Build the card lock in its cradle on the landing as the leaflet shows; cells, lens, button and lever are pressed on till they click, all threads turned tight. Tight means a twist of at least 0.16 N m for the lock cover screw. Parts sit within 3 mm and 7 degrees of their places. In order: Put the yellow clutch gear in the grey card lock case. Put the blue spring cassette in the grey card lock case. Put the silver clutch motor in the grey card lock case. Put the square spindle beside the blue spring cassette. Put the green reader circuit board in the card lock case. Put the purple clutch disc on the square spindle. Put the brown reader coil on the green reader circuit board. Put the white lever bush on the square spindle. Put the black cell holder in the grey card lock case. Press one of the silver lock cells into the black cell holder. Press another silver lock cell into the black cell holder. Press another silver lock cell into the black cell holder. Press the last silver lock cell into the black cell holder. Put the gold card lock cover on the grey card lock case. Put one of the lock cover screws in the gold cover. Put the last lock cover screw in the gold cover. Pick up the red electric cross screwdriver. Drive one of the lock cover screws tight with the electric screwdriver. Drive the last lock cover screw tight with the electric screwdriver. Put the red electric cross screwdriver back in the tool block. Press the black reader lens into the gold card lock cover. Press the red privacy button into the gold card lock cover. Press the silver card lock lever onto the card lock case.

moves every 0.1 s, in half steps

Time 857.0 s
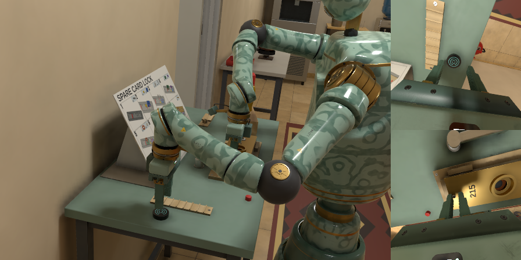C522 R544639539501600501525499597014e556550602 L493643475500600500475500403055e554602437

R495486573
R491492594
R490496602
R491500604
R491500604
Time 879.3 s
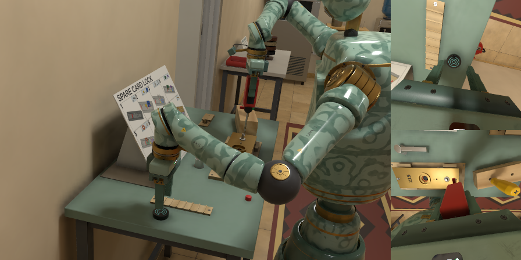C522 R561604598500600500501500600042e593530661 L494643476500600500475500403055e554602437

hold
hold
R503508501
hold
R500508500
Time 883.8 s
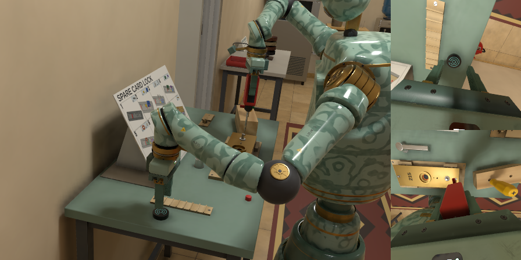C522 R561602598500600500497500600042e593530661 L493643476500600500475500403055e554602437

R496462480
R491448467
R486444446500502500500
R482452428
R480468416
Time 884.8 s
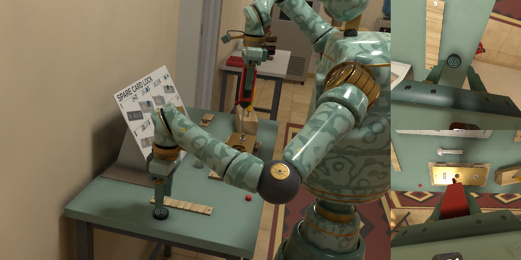C522 R551588560500600501500499600042e576515625 L493643476500600500475500403055e554602437

R477514406
R478528415499502503500
R482538432
R488544451
R493536473
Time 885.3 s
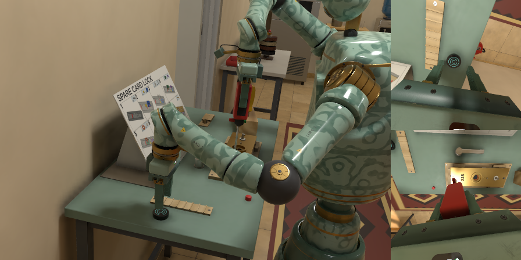C522 R546596539500600501501499600042e568521604 L493643475500600500475500403055e554602437

R496522489498500501500
R499510496
hold
hold
hold
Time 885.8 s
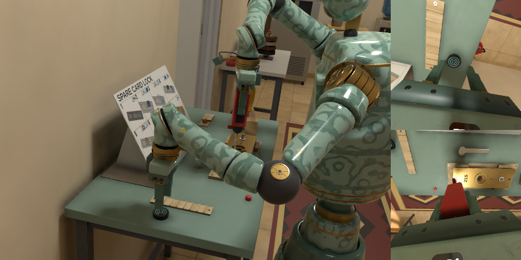C522 R545600537500600500501500600042e566523603 L493643476500600500475500403055e554602437

R501502502
R501504502
R503506501
R503506501
R503502501
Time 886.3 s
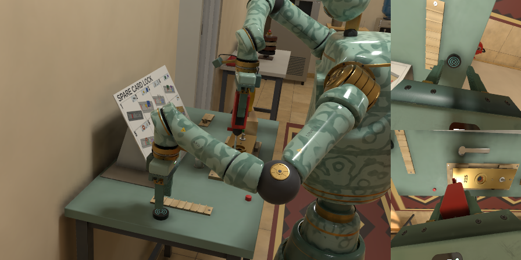C522 R545602537500600500501500600042e566524603 L493643476500600500475500403055e554602437

hold
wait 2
R503502501
R503508501
R501510502
R500510500
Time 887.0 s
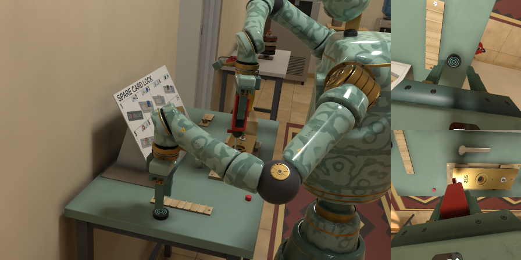C522 R545603537500600500501500600042e565524603 L493643476500600500475500403055e554602437

R501510502
R503512501
hold
R501510502
hold
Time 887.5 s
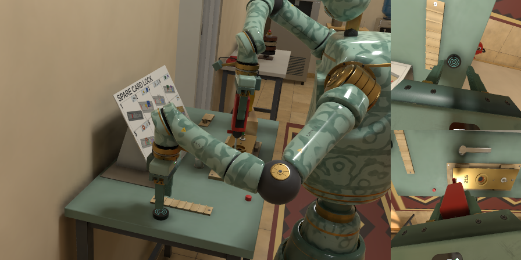C522 R546603537500600500501500600042e565525603 L494643476500600500475500403055e554602437

hold
hold
hold
R501510502
hold
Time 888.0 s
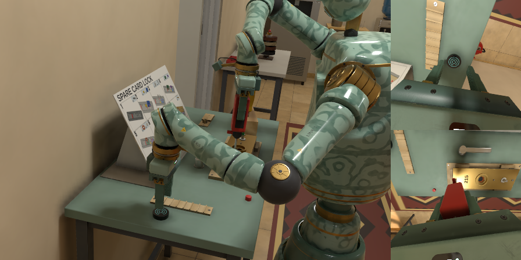C522 R545604537500600499501501600042e565525603 L494643476500600500475500403055e554602437

hold
hold
hold
hold
R501510502
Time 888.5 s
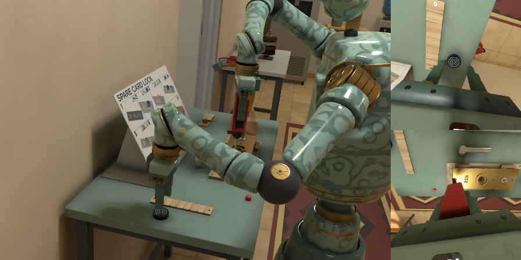C522 R545604537500600499501501600042e565525603 L494643476500600500475500403055e554602437

hold
hold
hold
hold
hold
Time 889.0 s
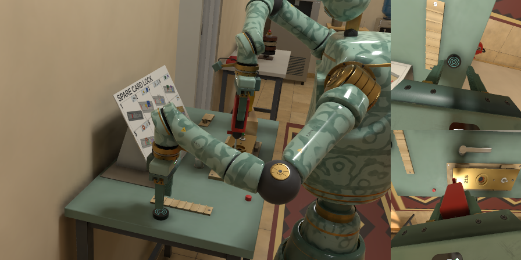C522 R545604537500600500501500600042e565525603 L494643476500600500475500403055e554602437

R501510502
hold
hold
hold
R501510502
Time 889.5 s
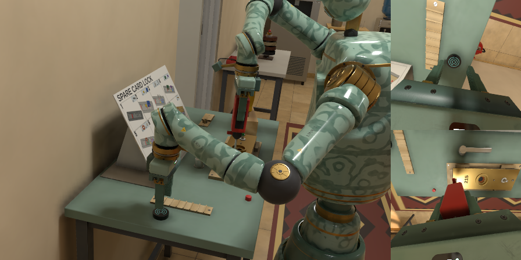C522 R545604537500600500501500600042e565525603 L494643476500600500475500403055e554602437

hold
hold
R501510504
hold
R501510502
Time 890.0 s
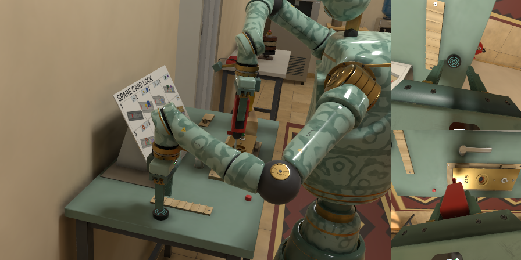C522 R546604537500600499501501600042e565525603 L494643476500600500475500403055e554602437

R501510502
hold
hold
hold
hold
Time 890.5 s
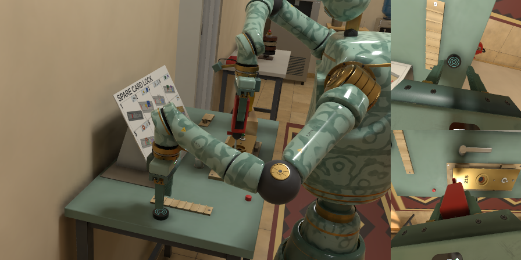C522 R546605537500600499501501600042e565525603 L494643476500600500475500403055e554602437

R501510502
hold
hold
hold
hold
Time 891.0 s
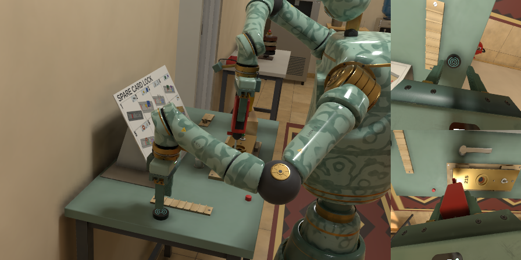C522 R546605537500600500500500600042e565525603 L494643475500600500475500403055e554602437

hold
hold
R501504504502498499500
R501500502502494499500
R501498502
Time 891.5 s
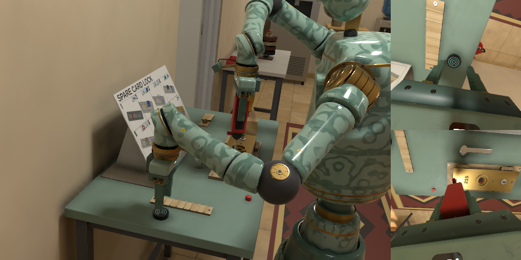C522 R545605537500600500497500600042e564526603 L493643476500600500475500403055e554602437

hold
hold
R503492501
R501484504
R502482506
R502482512
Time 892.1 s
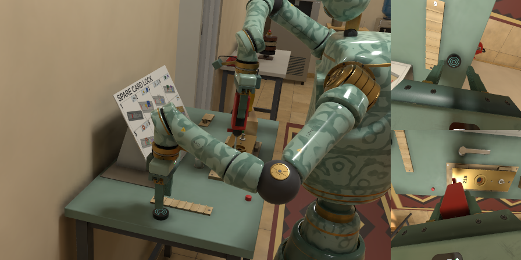C522 R546602538500600501497499600042e565524603 L493643476500600500475500403055e554602437

R503480533
R504480558
R506482582
R505484597500502500500
R505486604
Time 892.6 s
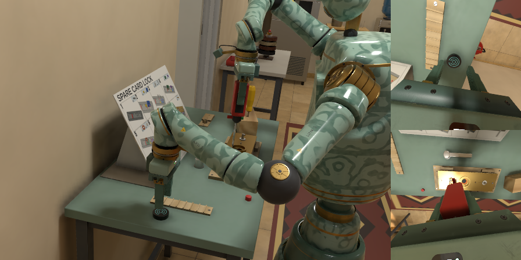C522 R546598558499600500498500600042e570521621 L493643476500600500475500403055e554602437

R506488606
R506488606
R506488606
R506486608
R506486608
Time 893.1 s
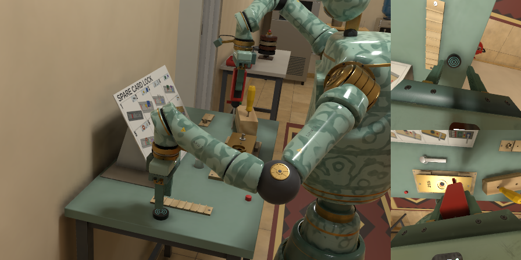C522 R547595587499600500498500600042e582523646 L493643476500600500475500403055e554602437

R506486606
R508484605
R510484604502500499500
R512484606
R516484604
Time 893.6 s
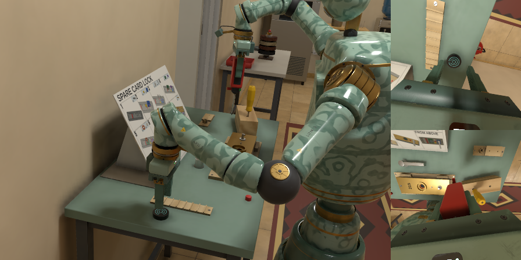C522 R550591616499600500497500600042e600529665 L493643476500600500475500403055e554602437

R520486605502502499500
R528488602
R535494600502502499500
R546500594
R554506585501504497500
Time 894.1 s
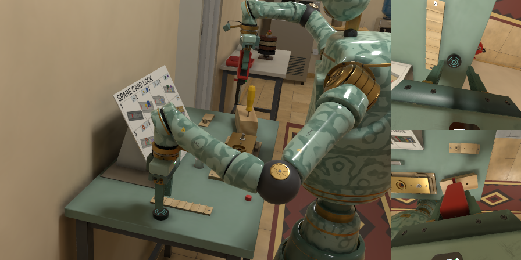C522 R559590644499600500499500600042e621540676 L493643476500600500475500403055e554602437

R553512569
R545518552
R530518532
R516514516
R506508504500502500500
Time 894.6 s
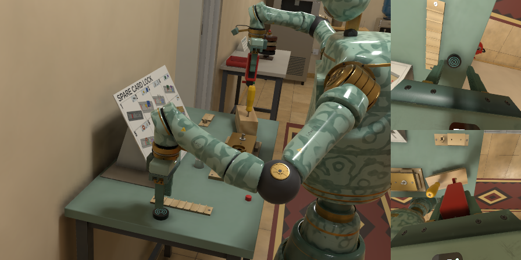C522 R567595654500600501500499600042e634550680 L493643476500600500475500403055e554602437

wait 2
R502496499
hold
R503502501
R503506501
R503508501
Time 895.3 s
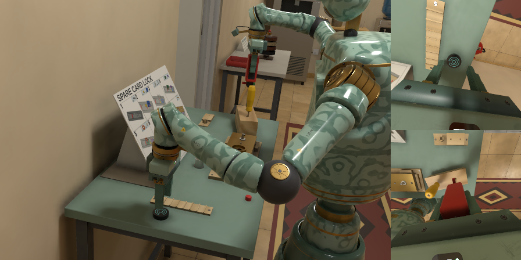C522 R568596654500600500501500600042e635551680 L493643476500600500475500403055e554602437

R502508499
R500506500
R500502500
R502500499
R502500499
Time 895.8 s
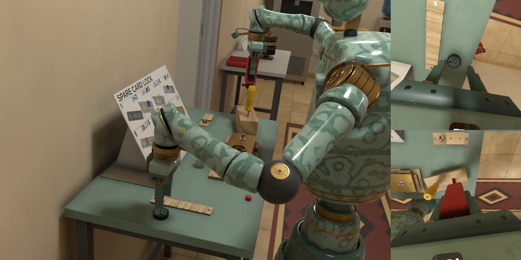C522 R568598654500600500501500600042e635552680 L493643476500600500475500403055e554602437

R502500499
R500500500
R499502498
hold
R502502499
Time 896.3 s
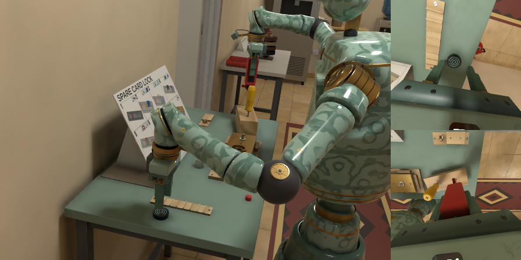C522 R568599654500600500501500600042e635552680 L493643476500600500475500403055e554602437

R502504499
R502502499
hold
hold
R500508500
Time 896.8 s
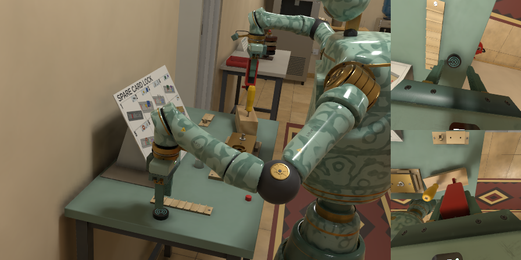C522 R568600654500600500501500600042e635553680 L493643476500600500475500403055e554602437

R500522500
R502536499
R503558501
R499566504
R501538502
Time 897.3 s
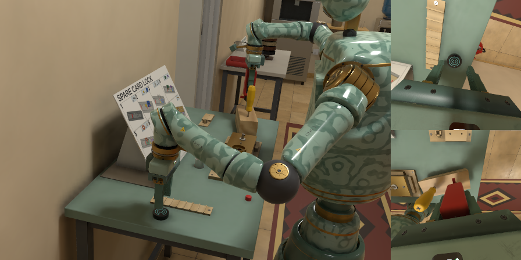C522 R567612654500600499501501600042e635556680 L493643476500600500475500403055e554602437

R502520499503498501500
R502510499
R501504502
hold
hold
hold
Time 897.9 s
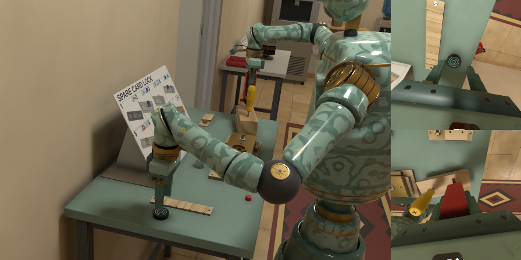C522 R568614654499600500500500600042e636557680 L493643476500600500475500403055e554602437

R500500500502500499512
hold
hold
hold
R502494499 L501504502
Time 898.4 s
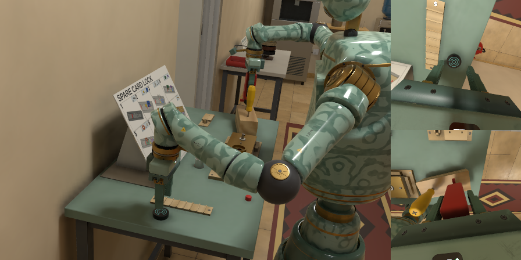C522 R568614654500600500500500600054e635557680 L493643476500600500475500403055e554602437

R502488499498500501500 L499512504
R500476500 L497518505
R498458501 L497518505
R498440501 L497520503
R498426501 L499522503
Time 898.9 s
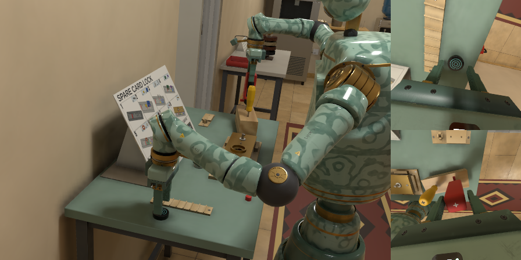C522 R567603654499600500500500600054e635555680 L493649477500600500475500403055e554605439

R494428502 L501520502
R487440504 L500516500
R483458506 L498514501
R483476506501500497500 L500512500
R489490504 L502508499
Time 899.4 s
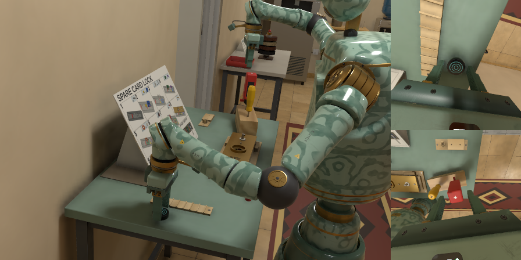C522 R563590656500600500500500600054e631548679 L493653477500600500475500403055e555608441

R496496501
hold
hold
L500500500500500500479
hold
hold
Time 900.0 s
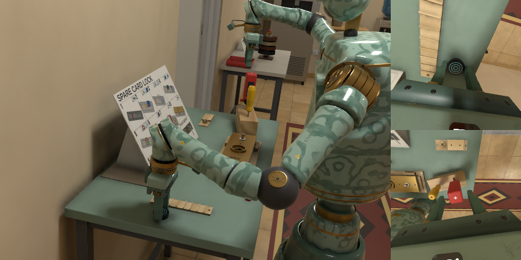C522 R563590656500600500500500600054e630548679 L493654477500600500475500403041e555608441

hold
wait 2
L503490501500500500490
L504480505
L512470517
L523460532
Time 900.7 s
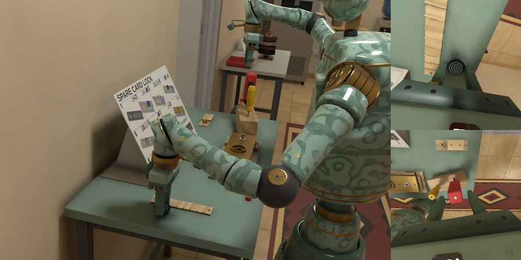C522 R563590656500600500500500600054e630548679 L494650479500600500475500403041e554606440

L537456553
L547456571
L553458577
L554460581e473484520
L555466583e470488529
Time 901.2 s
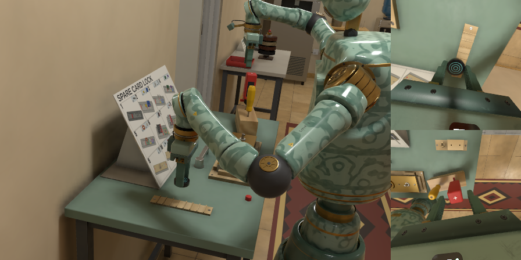C522 R563590656500600500500500600054e630548679 L506638498499600500475500403040e549601441

L556476585
L559488588
L559494588
L559498588
L559500588e470506567
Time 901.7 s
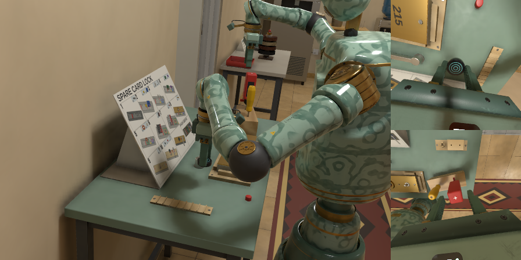C522 R563590656500600500500500600054e630547679 L522635522499600500475500403040e539599453

L559498588e470508575
L557498589e472502579
L557500589e477498583
L559500588e483498588
L561500587e489500592
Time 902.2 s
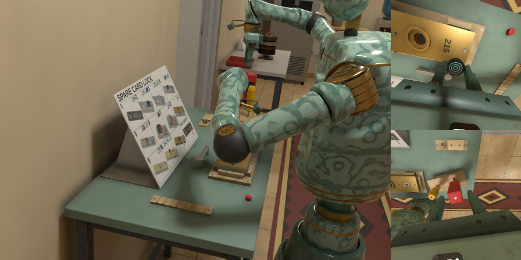C522 R563590656500600500500500600054e630547679 L538635546499600500475499403040e532599476

L558500586e495500592
L549504577e502504582
L539508561e509510565
L525512538
L515512518
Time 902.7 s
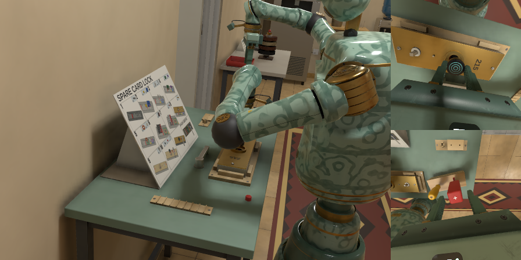C522 R563590656500600500500500600054e630548679 L550636565499600500475500403040e533600496

hold
hold
L500500500
L500500500
hold
L499502498
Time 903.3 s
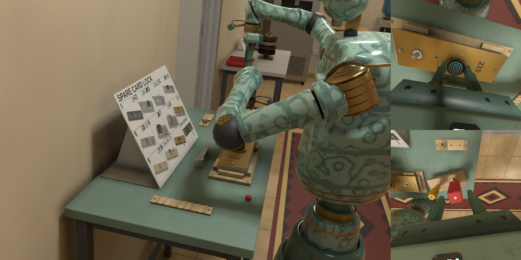C522 R563590656500600500500500600054e630548679 L551638566499600500475500403040e534601497

L501508497
L502510499
L502508499
L502504499
L499502498
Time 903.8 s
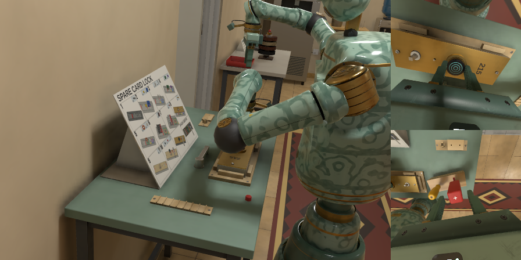C522 R563590656500600500500500600054e630548679 L551640565499600500475500403040e534603497

L499502498
L502502499
hold
L501502502
L500504500
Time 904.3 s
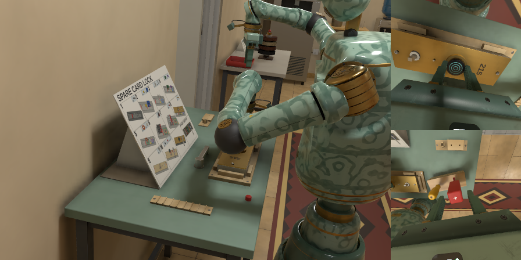C522 R563590656500600500500500600054e630548679 L551641565499600500475500403040e535604497

L500506500
hold
hold
hold
L502500499500500500510
L502500499500500500507
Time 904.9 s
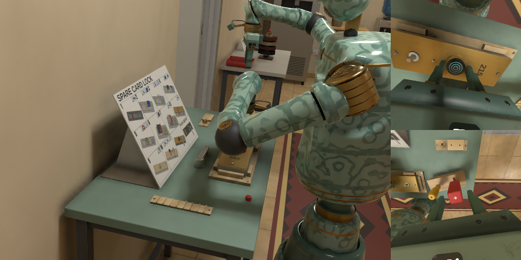C522 R563590656500600500500500600054e630548679 L551641565499600500475500403048e535604497

hold
hold
L499494498
L499484498
L500482500
L500490500499500498500
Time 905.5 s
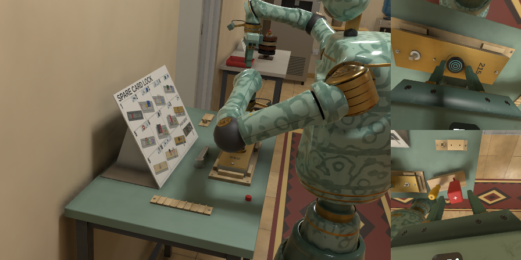C522 R563590656500600500500500600054e630548679 L551639565499600500475500403047e534602497

hold
L500500500
L500500500500500500467
hold
hold
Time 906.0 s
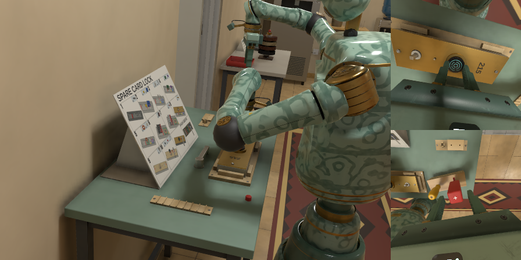C522 R563590656500600500500500600054e630548679 L551639565500600500475500403017e534602497

hold
hold
L500502500
L500506500
L502508499
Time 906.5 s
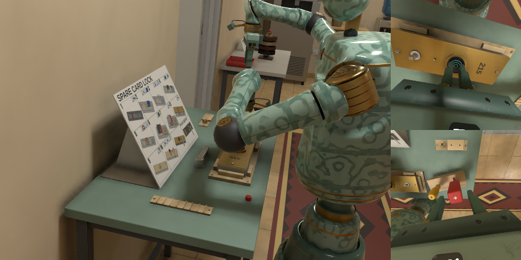C522 R563590656500600500500500600054e630548679 L551640565500600500475500403014e534602497

L502510499
L500510500
L500512500
L499516498
L499520498
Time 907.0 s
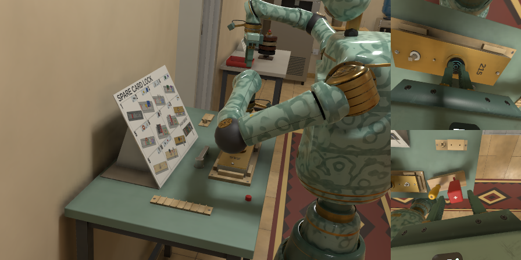C522 R563590656500600500500500600054e630548679 L551640565500600500475500403014e535603497

L499524498e516524497
L500526500e516526499
Le514524497
hold
hold
hold
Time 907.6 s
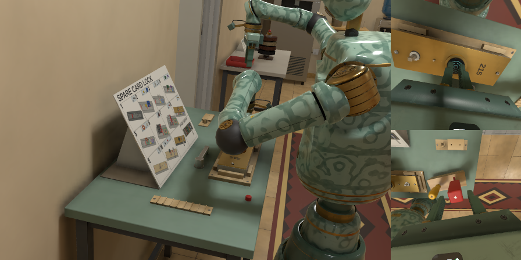C522 R564590655500600500500500600054e630548679 L551640565500600500475500403014e535604497

L501508496
L501490489
L502478468499500498500
L504470448501500496516
L505476427498500494500
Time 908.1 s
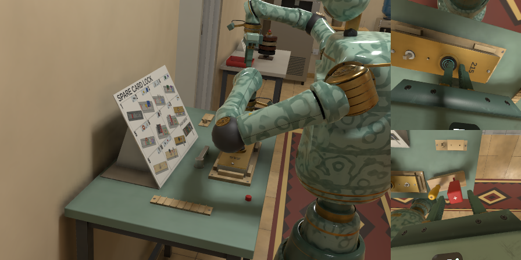C522 R563590656500600500500500600054e630548679 L552637559502600500475501403017e532600491

L504482410498500494500e493486416
L505486401497500492500e504494404
L506492399497500492500
L506498399497500492500
L504506399496500493500
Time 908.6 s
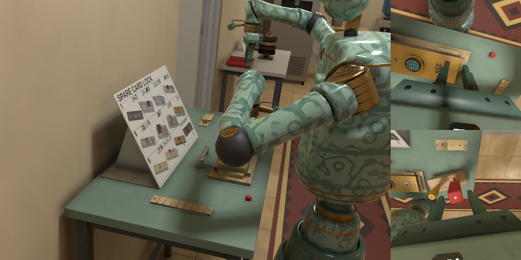C522 R563590656500600500500500600054e631548679 L553634533508600499475501403030e534598464

L503518402496500493500e547506400
L504528406497500492500e562514401
L505534414497500492500e564510413
L505534427496502495500e559504430
L504526448497502497500e545502451
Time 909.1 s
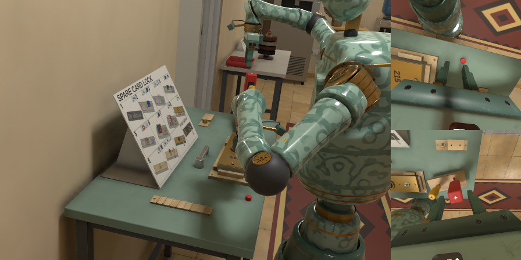C522 R563590656500600500500500600054e631548679 L554641508514599497475500403030e550600439

L502518468
L499510484
hold
hold
hold
hold
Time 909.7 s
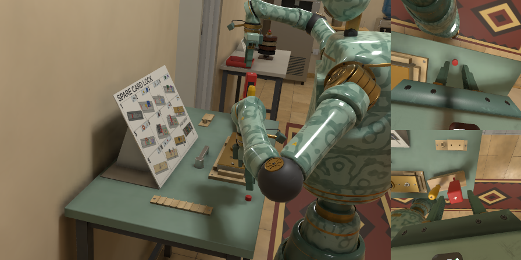C522 R563590656500600500500500600054e630548679 L554644504515599496475500403030e554600435

L501512502
L501526502
L501534502
L500534500
L500528500
